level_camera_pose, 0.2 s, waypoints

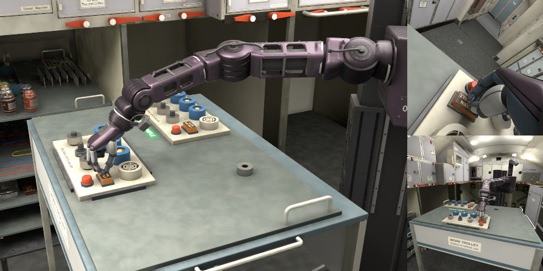R -240 579 1090, 0 100 -1, -93 0 -37, 0, tips 13 35 104, 19 46 105, 6 47 105, -8 34 56, -18 33 50. Base. Camera 1438, 0 41 91, 100 0 0
R440645522500600499407500463000t500500500i500500500m500500500r500500500l500500500 B500500500

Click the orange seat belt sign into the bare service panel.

R440642522500600500407501463009t499493501i500502501m500502500l501500500
